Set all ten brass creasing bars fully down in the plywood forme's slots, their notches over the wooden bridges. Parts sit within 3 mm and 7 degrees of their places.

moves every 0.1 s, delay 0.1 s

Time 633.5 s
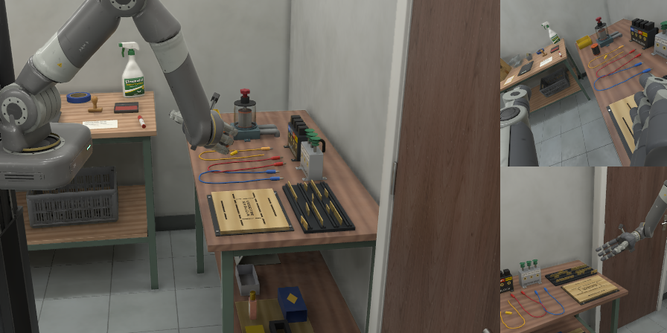C523 R465663711493533594590543492152t500408676i530590678m500590678r470590678e431552624

hold
Ri500503499r500503499
Ri500513494r500513494
Ri500520490r500520490
Ri500528483r500528483
Ri500522485r500522485
Ri500512491r500512491
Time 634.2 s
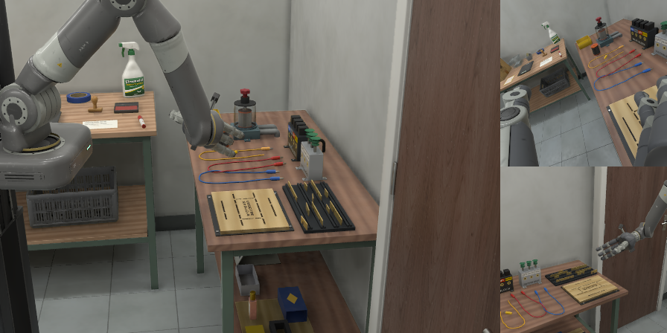C523 R465663711493533594590543492152t500407676i530618663m500590678r470618663e431552624

Ri500506494r500506494
hold
Ri500503497r500503497
Ri500503497r500503497 B505500504
Ri500503497r500503497 B516500515
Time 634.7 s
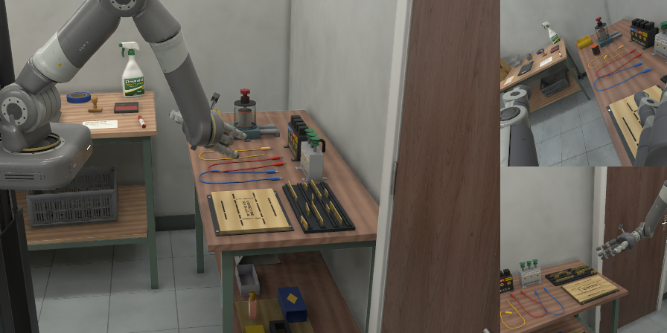C523 R465663711493533594590543492152t500407676i530620661m500590678r470620661e431552624

Ri500503497r500503497 B531501530
Ri500503497r500503497 B544502542
R501501502i500503497r500503497 B553502547
Ri500506494r500506494 B555502549
Ri500507494r500507494 B552502548
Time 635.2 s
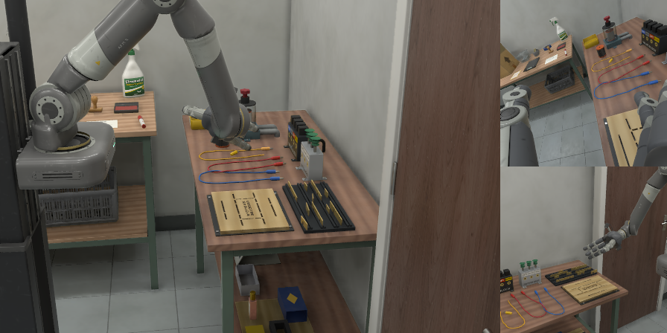C523 R476663727480533592590543505152t500407676i530618663m500590678r470618663e451552634

B543502541
Ri500504497r500504497 B532501530
R499499499i500503497r500503497 B517501514
R500499498
R499499498
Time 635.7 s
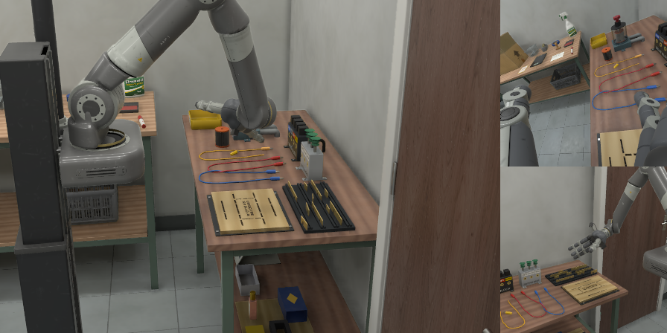C523 R483663740469533589589543515152t500407676i530624657m500590678r470624657e472552648

hold
hold
hold
hold
hold
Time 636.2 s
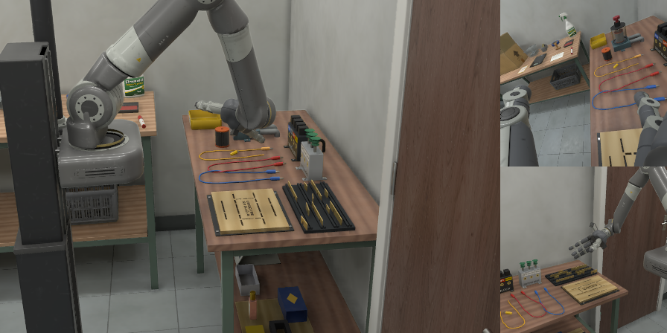C523 R483663740469533589589543515152t500407676i530625657m500590678r470625657e471552647

hold
R500501500 B500500500
R500505500e500506500
R500514500e500514500
R500521500e501521500
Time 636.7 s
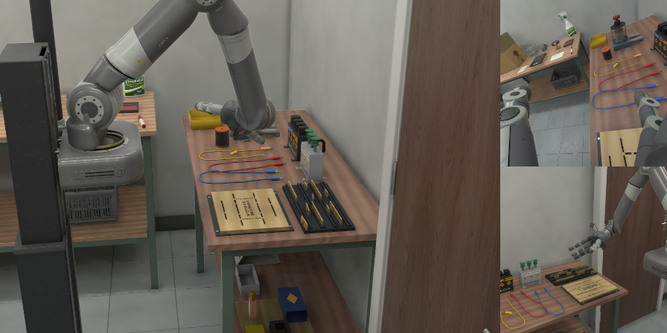C523 R483665740469533589589543515152t500407676i530625657m500590678r470625657e471553647

R500524500e502523500
R500524500e502523500
R500521500e500521500
R500514500e495515500
hold
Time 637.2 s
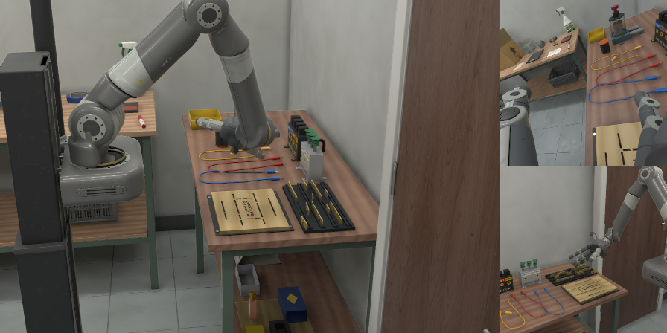C523 R483678740469533589589543515152t500407676i530625657m500590678r470625657e472567647

hold
hold
hold
hold
R504501500498500499500t500505500m500495500
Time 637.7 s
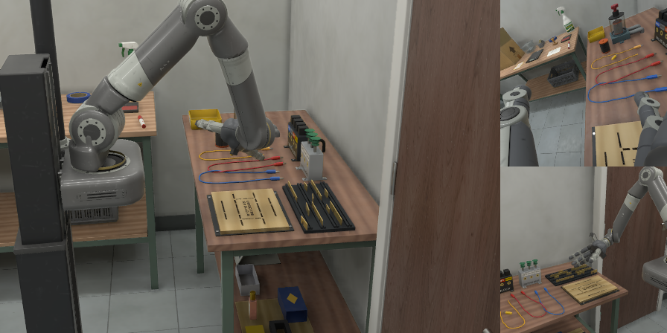C523 R483678740469533589589543515152t500407676i530625657m500590678r470625657e471567647

R510503501495500497500t500512500m500488500
R517506503492499494500m500489500
R521508504489499493500t500510499m500490499
R525509505487499492500t500508499m500490499
R526509505487499491500t500507500m500489500
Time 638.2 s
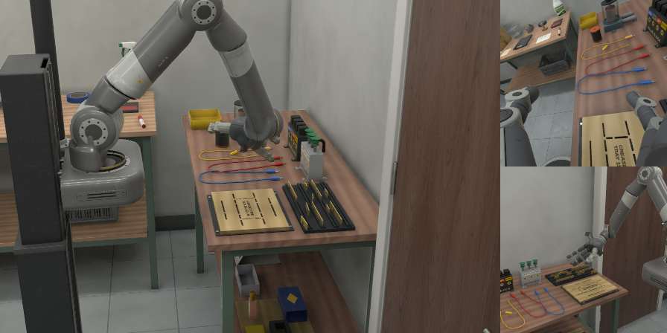C523 R491681741472548583592537510132t500421676i530625657m500576678r470625657e469565652

R525510504487498491500t500507500m500488500
R522510504488498492500t500507500m500488500
R517508503490499494500t500507500m500488500
R511505502493500496500t500508500m500488500
R506502501497500497500t500508499m500488500
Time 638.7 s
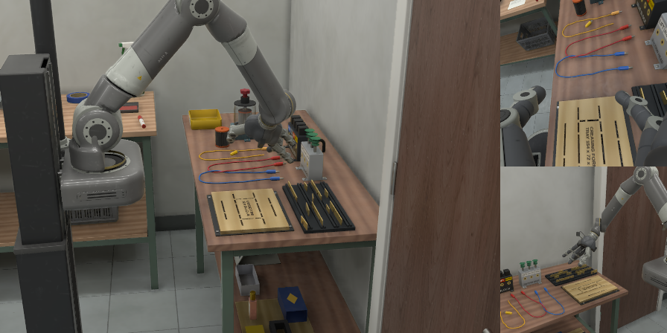C523 R503687743477567570596526507104t500431676i530625656m500558678r470625656e466564660

Rt500509500m500488500
Rt500509500m500488500
Rt500510500m500488500
Rt500510500m500488500
Rt500510500m500488500
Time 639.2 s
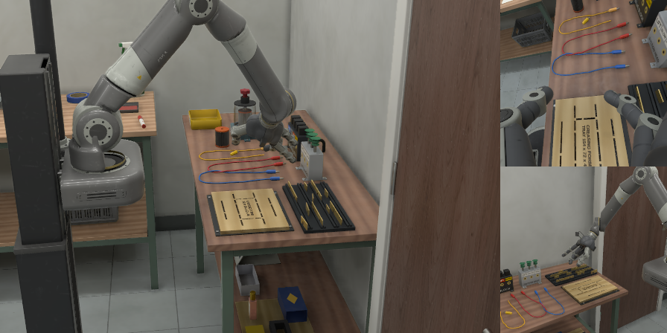C523 R504687743478569569597525506071t500444676i530625656m500538678r470625656e465564662

Rt500511500m500488500
Rt500511500m500488500
Rt500512500m500488500
Rt500512500m500488500
Rt500512500m500495500
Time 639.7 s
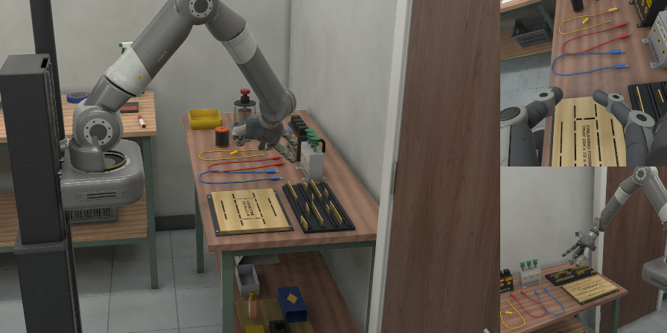C523 R504687743478569569597525506041t500458676i530625656m500522678r470625656e465564662

R504502500498500499500t500513500m500495500
R509504501495499497500t500513500m500497500
R515508503491499495500t500513500
R521511504489498494500t500513500
R524513504487498492500t500505498i500498502m500491497r500498502
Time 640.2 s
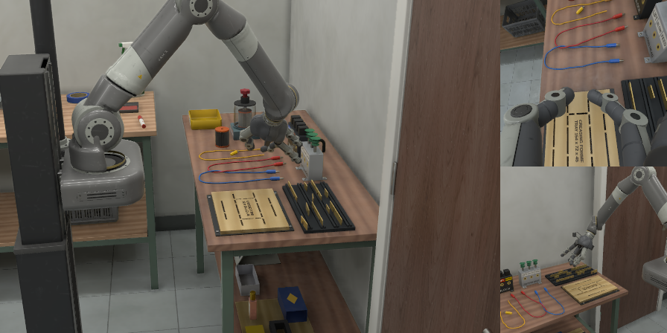C523 R511691744481578560598519506015t500477676i530625656m500516678r470625656e465565667

R526515504485498491500t500503500i500500501m500499500r500500501
R525517505485497492500t500504498i500499501m500495498r500499501
R524519505485497492500t500510497i500496504m500490495r500496504
R523520504485497491500t500500501i500500499m500502500r500500499
R520521504485497491500t500500501i500502498m500506502r500502498
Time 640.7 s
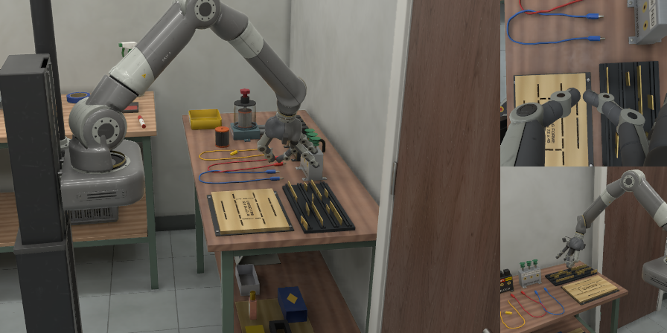C523 R523700745490592538599508507000t500485674i530622660m500507675r470622660e465570680

R519523504485497492500
R517525504485497492500
R514526503485497493500
R510525503486498493500
R507521502489498494500
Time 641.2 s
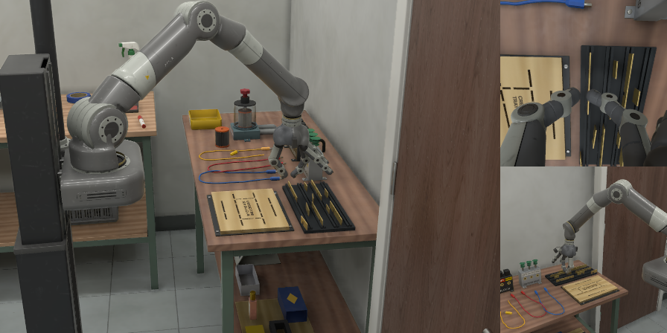C523 R533713746501599510599498512008t500483676i530625657m500515678r470625657e464583699

R504514501493498496500
R502506500496499498500
hold
R499501500
hold
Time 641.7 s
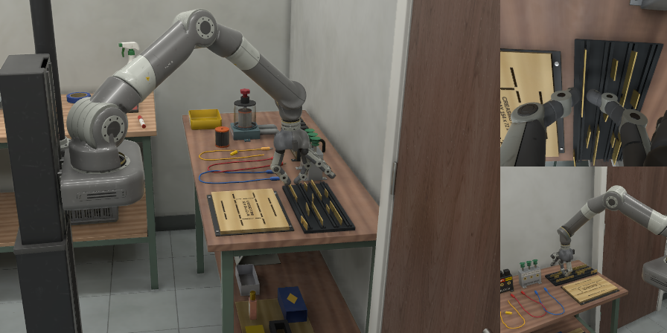C523 R535718746505600501599495515008t500483676i530625657m500515678r470625657e462590708

hold
hold
R501504500
R501509500
R501512499
R500512500
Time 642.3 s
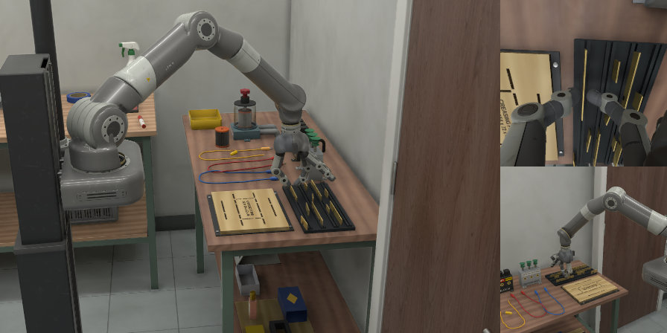C523 R535721746505600501599495515008t500483676i530625657m500515678r470625657e462592708

R500510500
R500507500
hold
hold
hold
Rt500504500m500496500
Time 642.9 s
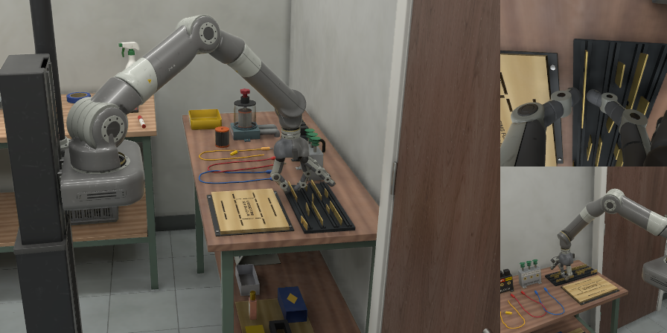C523 R535725746505600501599495515008t500483676i530625657m500515678r470625657e464594709

hold
Rt500504500
Rt500504500m500496500
Rt500504500m500496500
Rt500499500m500501500
Rt500508496i500497503m500487494r500497503
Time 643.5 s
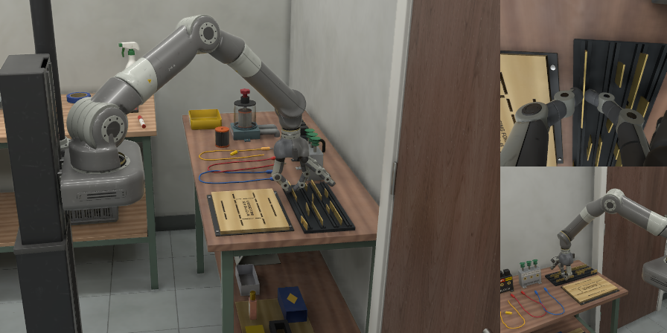C523 R535725746505600501599495515000t500488676i530625657m500511678r470625657e464594709

Rt500516492i500493506m500474486r500493506
Rt500523488i500493506m500466479r500493506
Ri500492506m500467480r500492506
R500497500i500492506m500467480r500492506
R500494500i500492506r500492506
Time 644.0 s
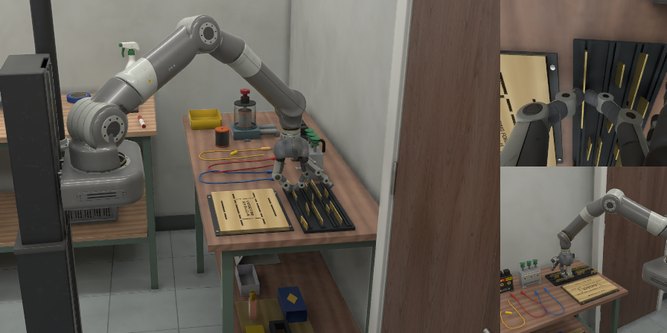C523 R535725746505600501599495515000t500490675i530616664m500509677r470616664e464594709

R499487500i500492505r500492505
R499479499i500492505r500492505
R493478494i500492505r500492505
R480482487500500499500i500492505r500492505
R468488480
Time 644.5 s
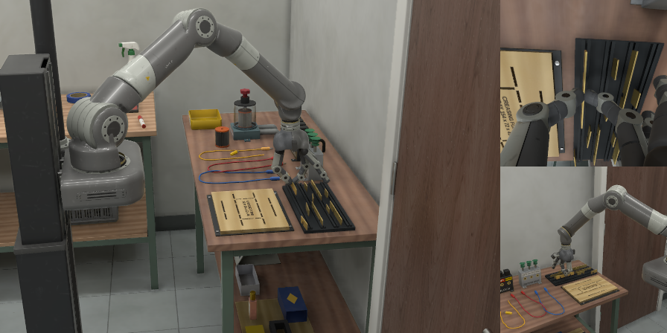C523 R534717745506600501599494515000t500490675i530606671m500509677r470606671e461588707

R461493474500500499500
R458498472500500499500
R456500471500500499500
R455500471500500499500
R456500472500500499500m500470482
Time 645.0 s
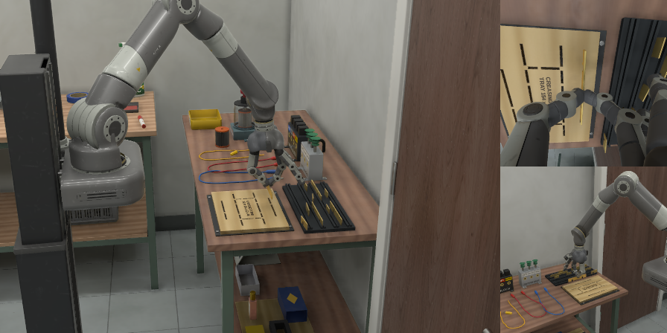C523 R512714732509600502599491515000t500491674i530600675m500505675r470600675e449571700

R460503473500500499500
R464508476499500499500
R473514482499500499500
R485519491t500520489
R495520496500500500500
